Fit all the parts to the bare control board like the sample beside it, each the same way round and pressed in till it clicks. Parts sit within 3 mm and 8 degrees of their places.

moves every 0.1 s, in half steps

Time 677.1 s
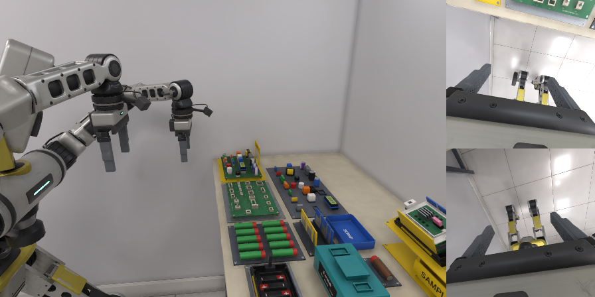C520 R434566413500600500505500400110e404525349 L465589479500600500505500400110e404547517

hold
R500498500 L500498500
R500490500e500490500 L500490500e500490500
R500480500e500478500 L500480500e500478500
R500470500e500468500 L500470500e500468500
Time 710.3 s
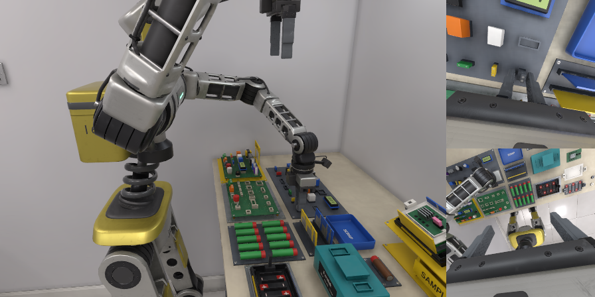C520 R531507416500600500504500400110e500467352 L558626451500600500508500400023e524541507

hold
hold
hold
L500496500
L500474500
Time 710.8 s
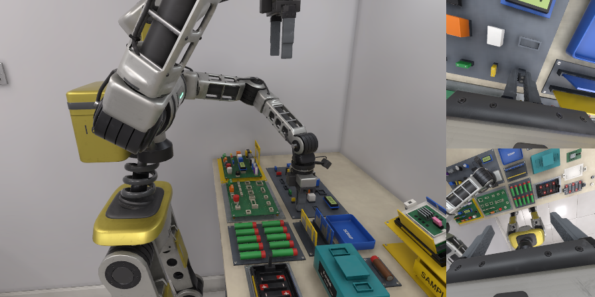C520 R531507416500600500504500400110e500467352 L558626451500600500509500400013e524541507

L495454502500496500500
L471460510502476501500
L439476520502450501500
L409486532500424500500
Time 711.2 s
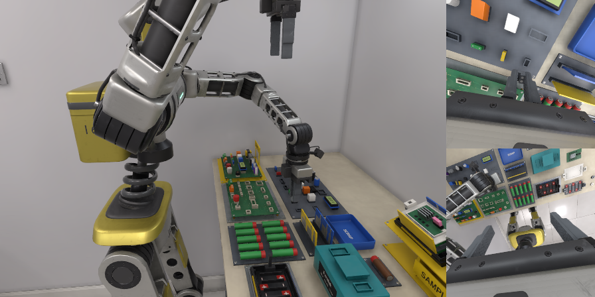C520 R531508416500600500504500400110e500467352 L551619453500600500527500404013e522537513

L388490539500406500500
L378494541500398500500
L376500540500396500500
L378506541499394502500
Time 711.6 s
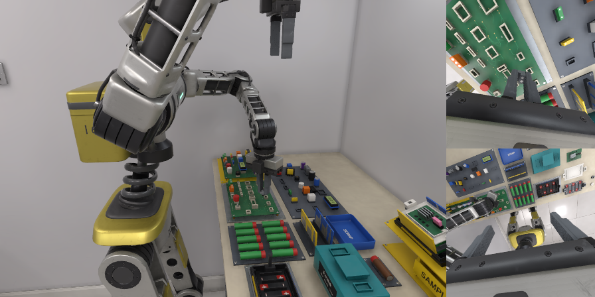C520 R531507416500600500504500400110e500467352 L527617462501600500584499445013e511537528

L382510538499398502500
L403510531501416503500e450522538
L430510521502440501500e465514525
L463506511500468500500
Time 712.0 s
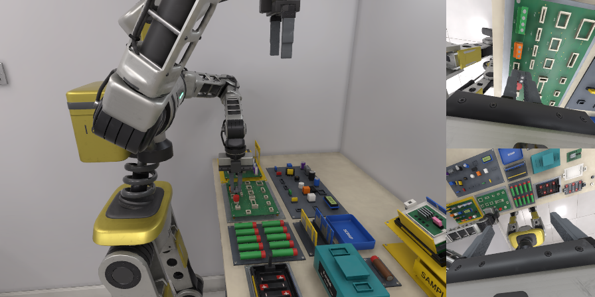C520 R531507416500600500504500400110e500467352 L506619469500600500600500504013e500542537

hold
hold
hold
L501508503
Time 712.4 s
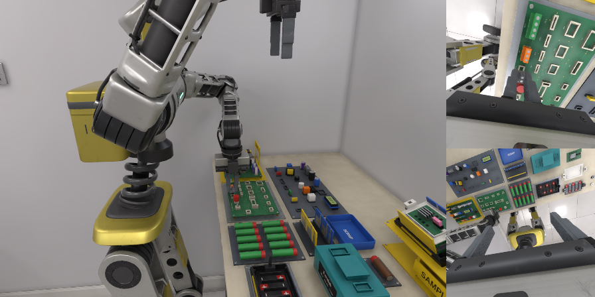C520 R531508416500600500504500400110e500467352 L504619469500600500600500508013e499543538

L500518504502500501500
L500522504
L499520502500500500500
L500520500
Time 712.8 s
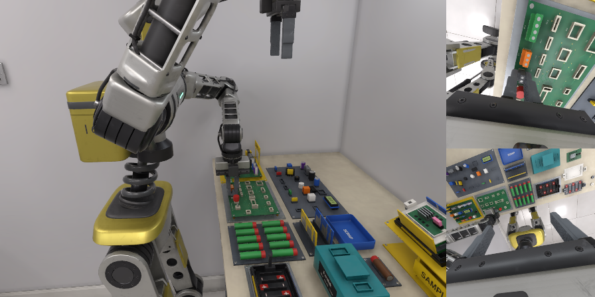C520 R531507416500600500504500400110e500467352 L504623470500600501600500508013e499544537

L499522502
L499528502
L499528502
L499528502
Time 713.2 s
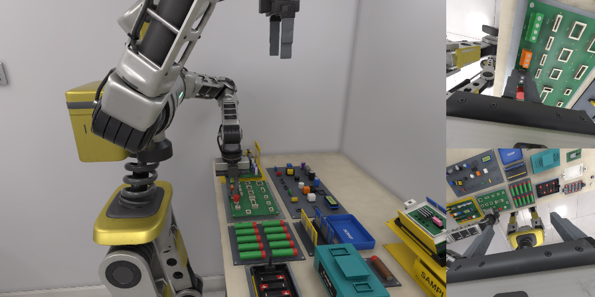C520 R530507416500600500504500400110e500467352 L504624470500600500600500508013e499544537

hold
hold
L499512502
L499500502
L499496502
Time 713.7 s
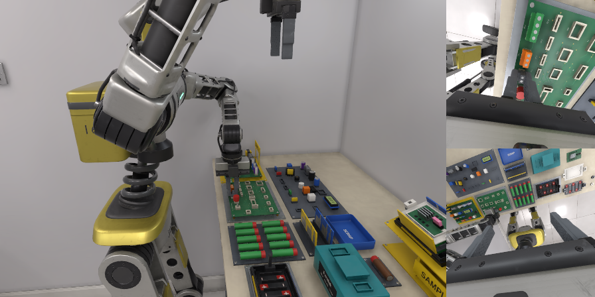C520 R531508416500600500504500400110e500467352 L504624470500600500600500508013e499545537

hold
hold
hold
L499498502500500500510
L499500502
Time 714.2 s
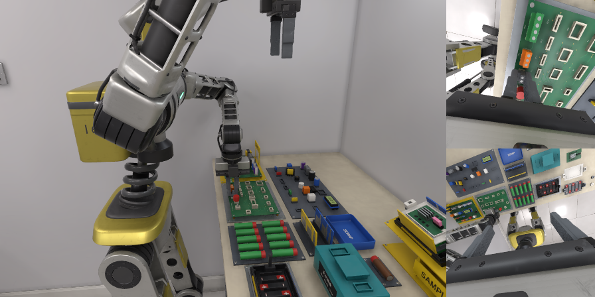C520 R531507416500600500504500400110e500467352 L504624470500600500600500508013e498545538

hold
L500496500
L501474498
L505456498500494500500
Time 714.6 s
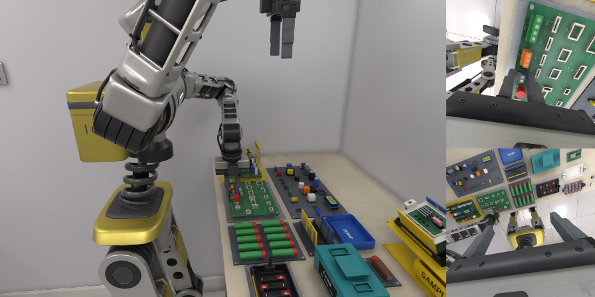C520 R531507416500600500504500400110e500467352 L504621470500600500600500508023e498544538

L530462497502474501500e512476499
L561480494500448500494
L591490491500424500500
L610492489500406500500
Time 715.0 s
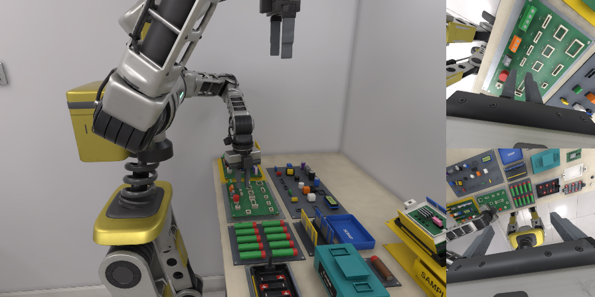C520 R531507416500600500504500400110e500467352 L516616468500600500591500542017e501541536

L618494486500398500500
L620500487500398500500e542508458
L620510487501398498500e545508453
L615518487501400498500
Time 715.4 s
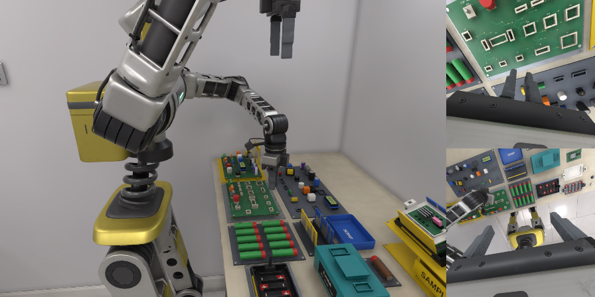C520 R531507416500600500504500400110e500467352 L542616466499600500537500593017e510542528

L594530490501418498500
L568536493501440498500
L535524497501468498500
L511510501
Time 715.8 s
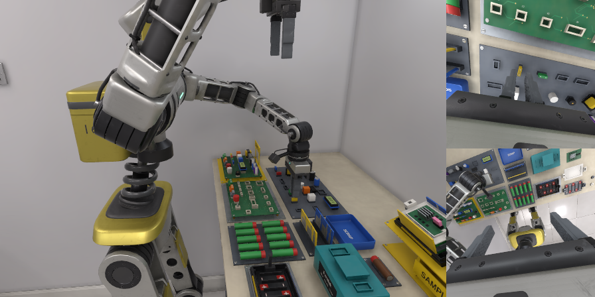C520 R531507416500600500504500400110e500467352 L557622464499600501491499600017e516547519

hold
hold
hold
L500500500
L499502497
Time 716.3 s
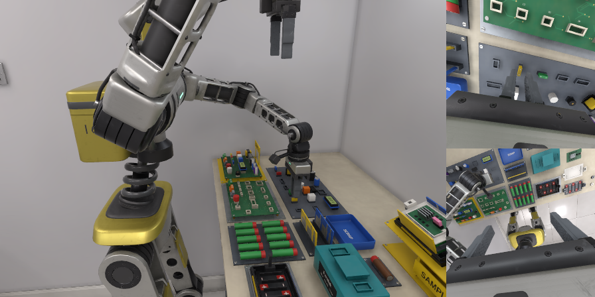C520 R531507416500600500504500400110e500467352 L557622464500600501491499600017e515547520

L499508497498500499500
L499514497
L499516497
L499514497
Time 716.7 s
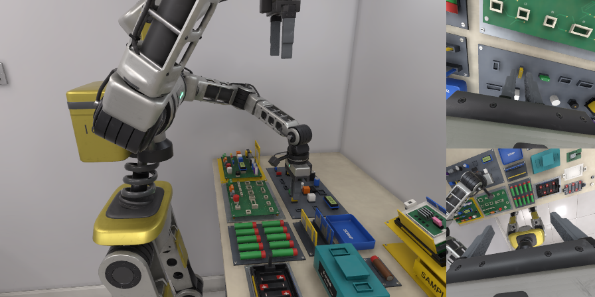C520 R531507416500600500504500400110e500467352 L556624463500600500491500600017e515548519

L500514500
L500512500
hold
L500502500500500500483
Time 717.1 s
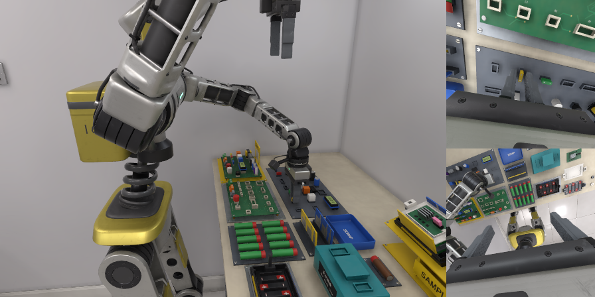C520 R531507416500600500504500400110e500467352 L556626463500600500491500600017e515549519

hold
hold
hold
L500486500
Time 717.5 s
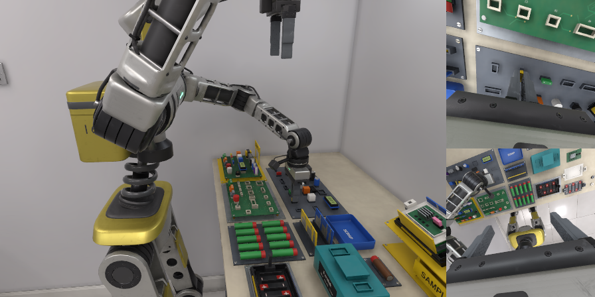C520 R531507416500600500504500400110e500467352 L556626463500600500491500600005e515549519

L500462500
L487454509500514500500
L461468526500538500500
L432484545500564500500
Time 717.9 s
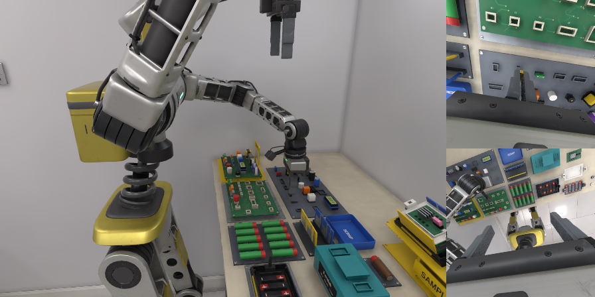C520 R531507416500600500504500400110e500467352 L554619465500600500499500600005e513545523

L411490559500586500500
L399492567500600500500e428468574
L394496568502604501500
L394502568502604501500
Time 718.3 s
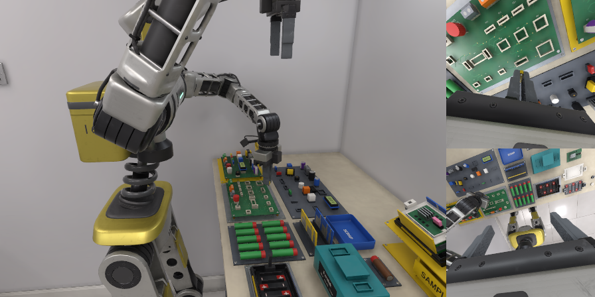C520 R531507416500600500504500400110e500467352 L532617479501600500567499574005e498540539

L396510568499604502500
L407512559499592502500
L426510547502572501500
L455508529502546501500
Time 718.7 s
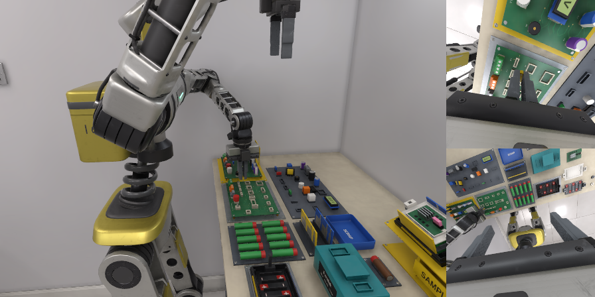C520 R531507416500600500504500400110e500467352 L514619491501600499597500523005e478536549

L480504513500520500500
hold
hold
hold
